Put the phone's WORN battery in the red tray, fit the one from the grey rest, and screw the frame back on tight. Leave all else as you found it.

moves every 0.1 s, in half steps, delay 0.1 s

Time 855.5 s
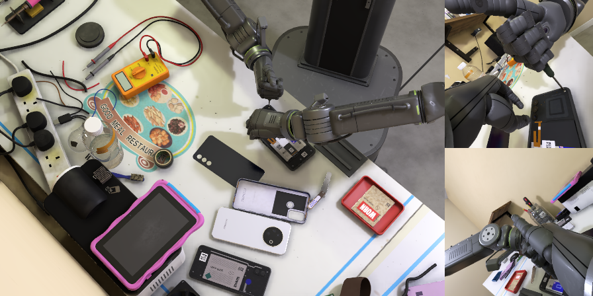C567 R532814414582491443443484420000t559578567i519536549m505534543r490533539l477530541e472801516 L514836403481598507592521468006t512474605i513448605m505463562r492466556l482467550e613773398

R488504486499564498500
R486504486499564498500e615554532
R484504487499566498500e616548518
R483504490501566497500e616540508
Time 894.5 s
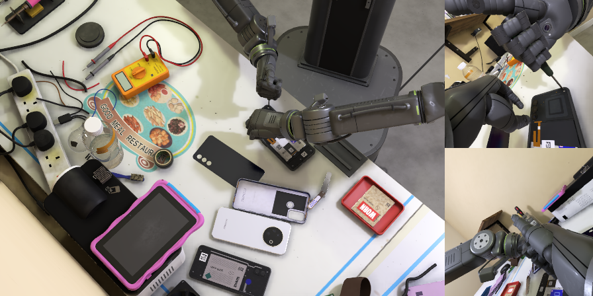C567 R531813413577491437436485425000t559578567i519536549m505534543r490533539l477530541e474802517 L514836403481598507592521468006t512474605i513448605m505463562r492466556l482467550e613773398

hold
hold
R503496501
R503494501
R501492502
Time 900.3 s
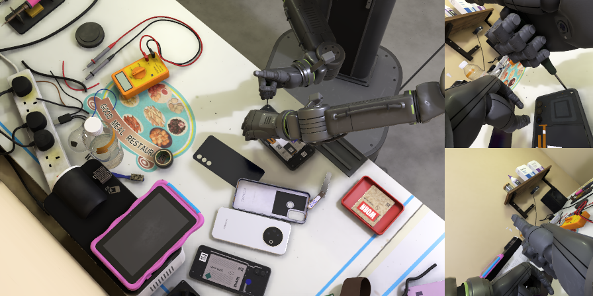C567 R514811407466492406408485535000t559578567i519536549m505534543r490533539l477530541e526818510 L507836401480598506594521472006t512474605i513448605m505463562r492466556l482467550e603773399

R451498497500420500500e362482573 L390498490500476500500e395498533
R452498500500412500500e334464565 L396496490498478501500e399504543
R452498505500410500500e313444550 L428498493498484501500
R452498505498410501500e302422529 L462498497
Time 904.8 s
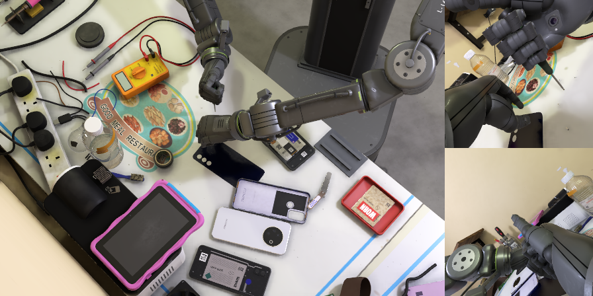C567 R498812408565491424424485437000t559578567i519536549m505534543r490533539l477530541e466794521 L486836399480598503597521487006t512474605i513448605m505463562r492466556l482467550e585773406

R523482503501496502500 L565498505500514500500
R543482510501476502500 L590498508501520502500
R558488515500454500500 L597498509501524502500
R564492523500434500500 L597498509500524500500
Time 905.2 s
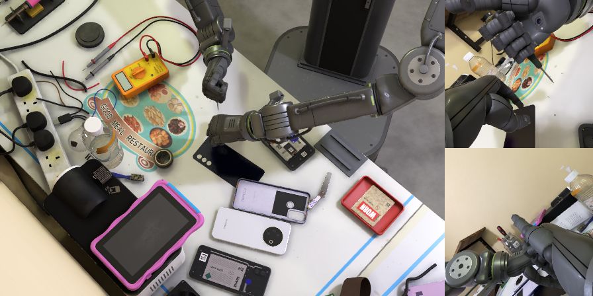C567 R503810409570491429429484432000t559578567i519536549m505534543r490533539l477530541e464792519 L496836400479598504596521479006t512474605i513448605m505463562r492466556l482467550e598774401

R564498529500422500500 L590498508500524500500
R561500533501416502500 L563498506
R562502535501414502500
R559500536501412502500 L512498504502504499500
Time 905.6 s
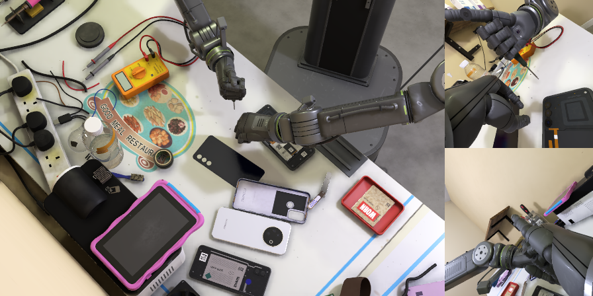C567 R515809415593490466465484408000t559578567i519536549m505534543r490533539l477530541e455782507 L509836400480598506592521468006t512474605i513448605m505463562r492466556l482467550e609776399

R554500536501412502500
R551502535502412504500
R548502532502416504500
R538506523502440504500
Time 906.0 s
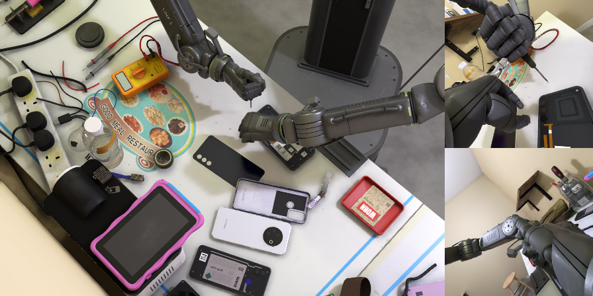C567 R524809422598490515513484402000t559578567i519536549m505534543r490533539l477530541e453779492 L510836401480598507592521467006t512474605i513448605m505463562r492466556l482467550e609776399

R527510513
R516512506501488502500
R510510504
R505506502
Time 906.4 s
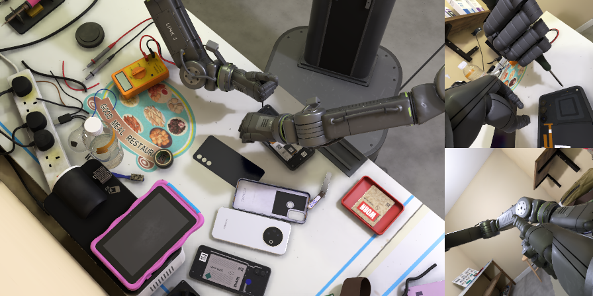C567 R528811425593491534533484407000t559578567i519536549m505534543r490533539l477530541e455780487 L510836401480598507592521467006t512474605i513448605m505463562r492466556l482467550e609776399

R503504501
hold
hold
hold
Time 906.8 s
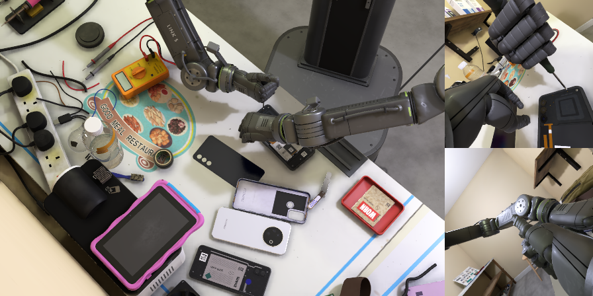C567 R528812425593491535533485407000t559578567i519536549m505534543r490533539l477530541e455780487 L510836401480598507592521467006t512474605i513448605m505463562r492466556l482467550e609776399

hold
hold
hold
hold
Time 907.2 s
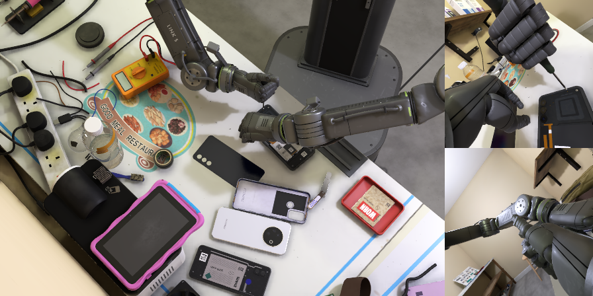C567 R528812425593491535533485407000t559578567i519536549m505534543r490533539l477530541e455780487 L510836401480598507592521467006t512474605i513448605m505463562r492466556l482467550e609776399

hold
hold
hold
hold
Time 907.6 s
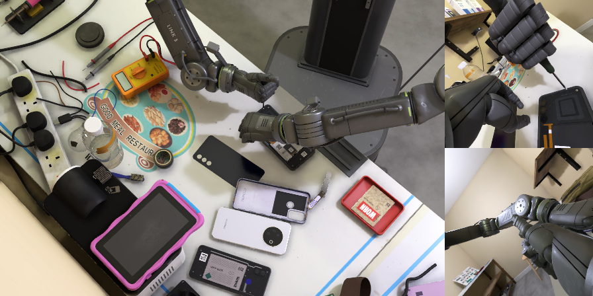C567 R528812425593491535533485407000t559578567i519536549m505534543r490533539l477530541e455780487 L510836401480598507592521467006t512474605i513448605m505463562r492466556l482467550e609776399

hold
hold
hold
hold
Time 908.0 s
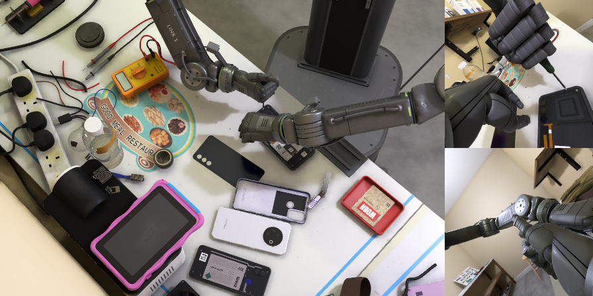C567 R528812425593491535533485407000t559578567i519536549m505534543r490533539l477530541e455780487 L510836401480598507592521467006t512474605i513448605m505463562r492466556l482467550e609776399

hold
hold
hold
hold
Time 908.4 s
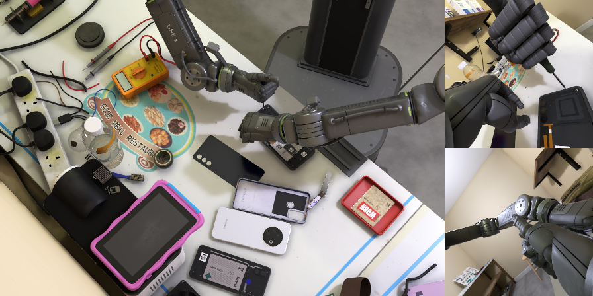C567 R528812425593491535533485407000t559578567i519536549m505534543r490533539l477530541e455780487 L510836401480598507592521467006t512474605i513448605m505463562r492466556l482467550e609776399

hold
hold
hold
hold
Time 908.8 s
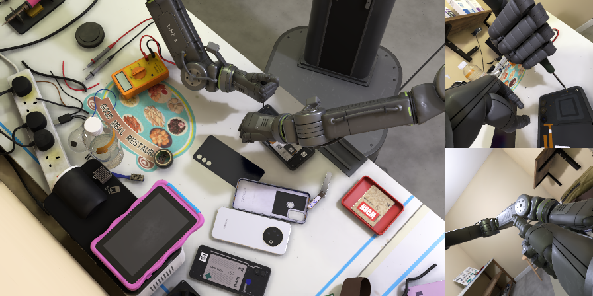C567 R528812425593491535533485407000t559578567i519536549m505534543r490533539l477530541e455780487 L510836401480598507592521467006t512474605i513448605m505463562r492466556l482467550e609776399

R502500499
R502502499
hold
R503502501
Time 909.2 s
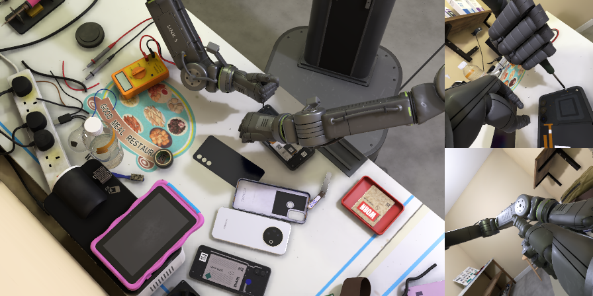C567 R528812424593491535533485407000t559578567i519536549m505534543r490533539l477530541e455781487 L510836401480598507592521467006t512474605i513448605m505463562r492466556l482467550e609776399

hold
hold
hold
hold
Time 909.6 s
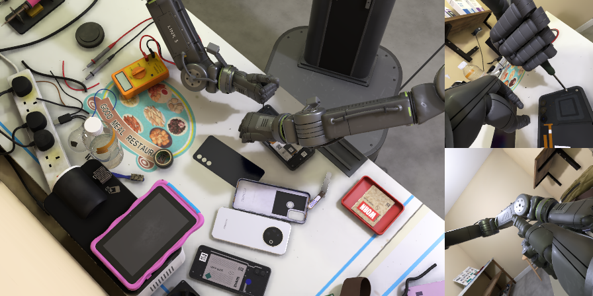C567 R528812425593491535533485407000t559578567i519536549m505534543r490533539l477530541e455781487 L510836401480598507592521467006t512474605i513448605m505463562r492466556l482467550e609776399

hold
hold
hold
hold
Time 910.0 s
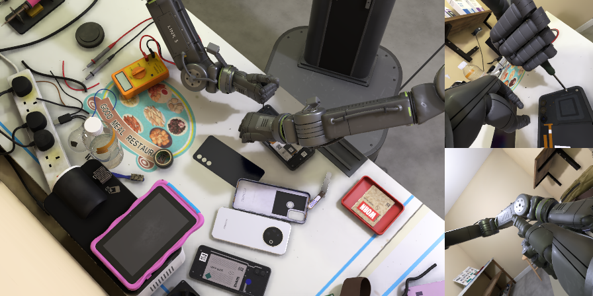C567 R528812424593491535533485407000t559578567i519536549m505534543r490533539l477530541e455781486 L510836401480598507592521467006t512474605i513448605m505463562r492466556l482467550e609776399

R501500502
R501502502
R503504501
hold
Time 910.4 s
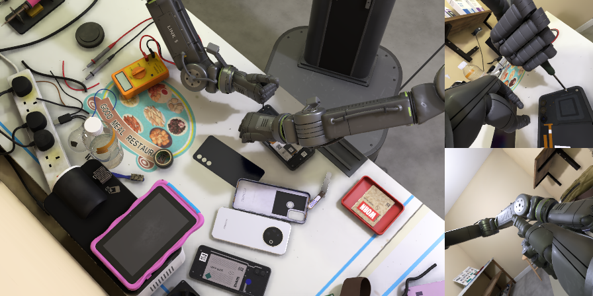C567 R528813425593491535533485407000t559578567i519536549m505534543r490533539l477530541e455781486 L510836401480598507592521467006t512474605i513448605m505463562r492466556l482467550e609776399

R503502501
hold
hold
hold
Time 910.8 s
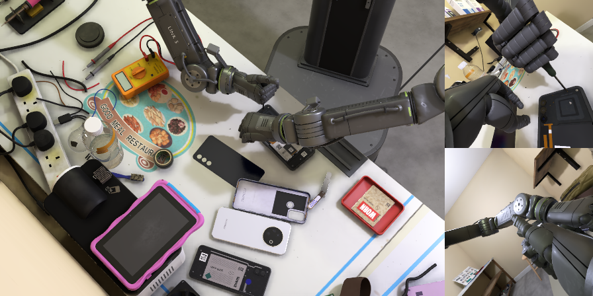C567 R528813425593491535533485407000t559578567i519536549m505534543r490533539l477530541e456781486 L510836401480598507592521467006t512474605i513448605m505463562r492466556l482467550e609776399

R503496501
R503494501
R503492501
hold
R501494502
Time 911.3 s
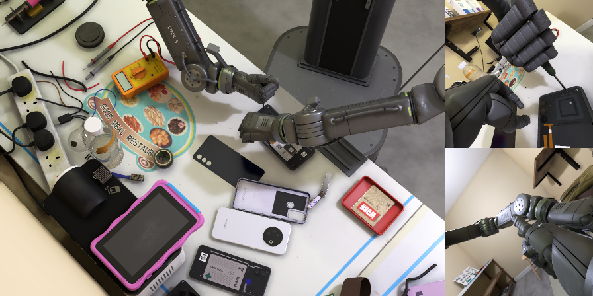C567 R528813424593491535533485407000t559578567i519536549m505534543r490533539l477530541e455781487 L510836401480598507592521467006t512474605i513448605m505463562r492466556l482467550e609776399

hold
hold
hold
R510494492498508501500 L516498487e509496496
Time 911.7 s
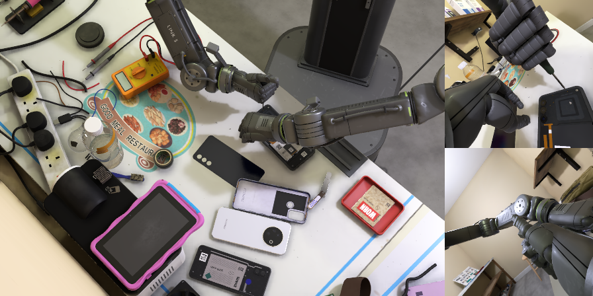C567 R528812425593491535533485407000t559578567i519536549m505534543r490533539l477530541e455780487 L510836401480598507592521467006t512474605i513448605m505463562r492466556l482467550e609776399

R515488485498522501500 L530498474e520496496
R520488476498546501500 L529498475
R519492473500568500500
R514496470500580500500
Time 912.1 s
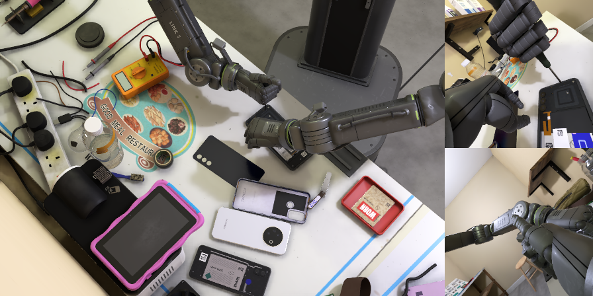C567 R531810420599491513512483402000t559578567i519536549m505534543r490533539l477530541e455783493 L514836397480598507592521467006t512474605i513448605m505463562r492466556l482467550e612775399

R509498470502586499500
R506500467502588499500
R506500467502588499500
R500500470502588499500
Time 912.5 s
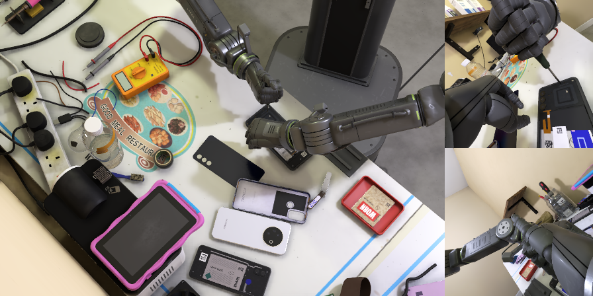C567 R532810412593491464463483409000t559578567i519536549m505534543r490533539l477530541e467797510 L514836397480598507592521467006t512474605i513448605m505463562r492466556l482467550e612775399

R492502471502590499500
R483504475503592501500 L503498501
R480506478503588501500
R485504485504564500500
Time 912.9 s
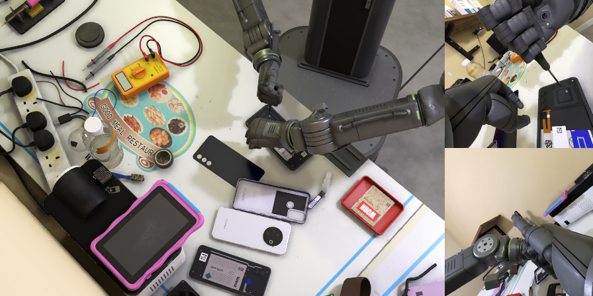C567 R529810406563491423423483438000t559578567i519536549m505534543r490533539l477530541e509814526 L514836397480598507592521467006t512474605i513448605m505463562r492466556l482467550e612775399

R494502490
R500504494502514499500
R499506498
hold
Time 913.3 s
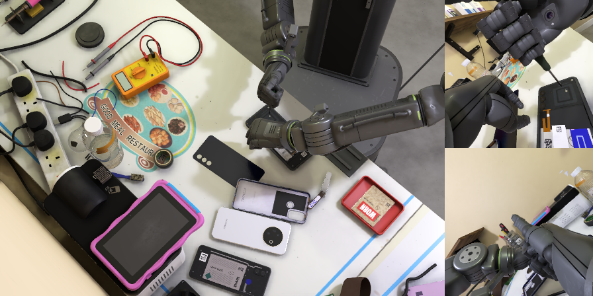C567 R528811404551492414414484451000t559578567i519536549m505534543r490533539l477530541e524815526 L514836397480598507592521467006t512474605i513448605m505463562r492466556l482467550e612775399

R501502502
hold
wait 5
R499498503 L498500501
hold
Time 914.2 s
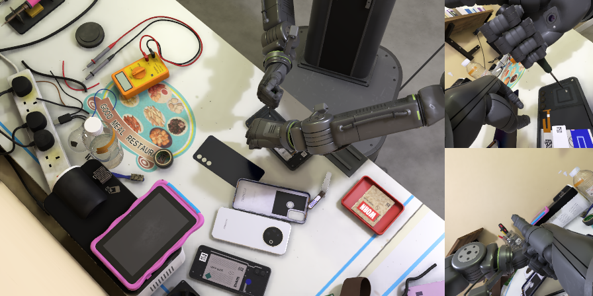C567 R528811404551492414414484451000t559578567i519536549m505534543r490533539l477530541e524815526 L514836397480598507592521467006t512474605i513448605m505463562r492466556l482467550e611775399

hold
L501498502
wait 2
R503504501
R503508503
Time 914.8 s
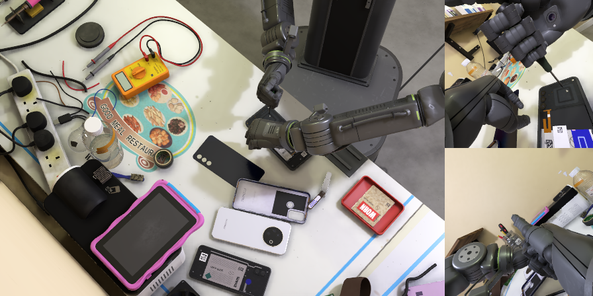C567 R528811404551492414414484451000t559578567i519536549m505534543r490533539l477530541e523815526 L514836397480598507592521467006t512474605i513448605m505463562r492466556l482467550e611775399

R503508503
R501506502
R501504502
hold
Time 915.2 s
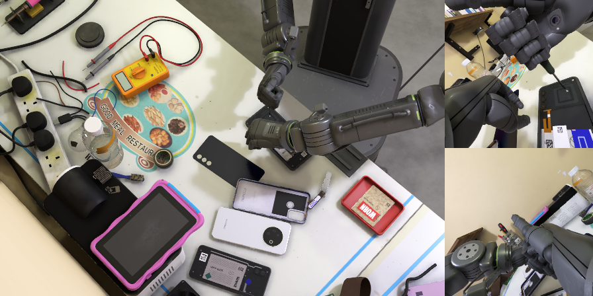C567 R528812404551492414414484451000t559578567i519536549m505534543r490533539l477530541e523815526 L514836397480598507592521467006t512474605i513448605m505463562r492466556l482467550e611775399

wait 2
R501498502
R501494502
R501490502
R501486502
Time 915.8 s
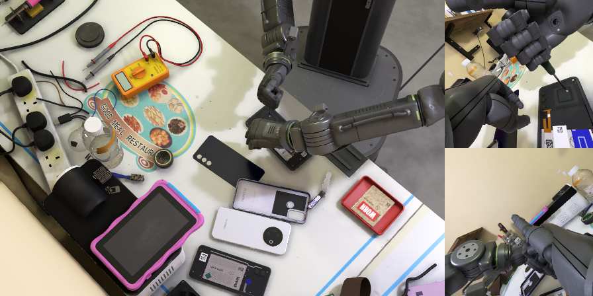C567 R528812404551492414414484451000t559578567i519536549m505534543r490533539l477530541e523815526 L514836397480598507592521467006t512474605i513448605m505463562r492466556l482467550e611775399

R501484502
R501484502
R501488502
hold
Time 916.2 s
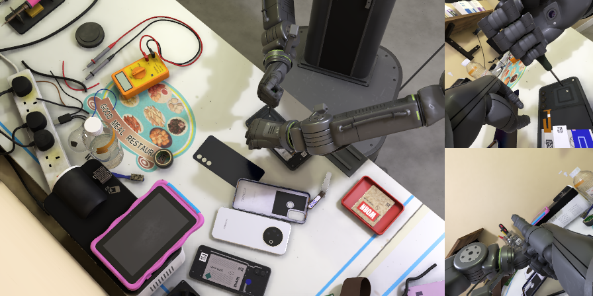C567 R528810404551492414414484451000t559578567i519536549m505534543r490533539l477530541e525815527 L514836397480598507592521467006t512474605i513448605m505463562r492466556l482467550e611775399

hold
hold
R494490507500492500500 L482498514517488495500
R482484514500480500500 L463498526536474487500
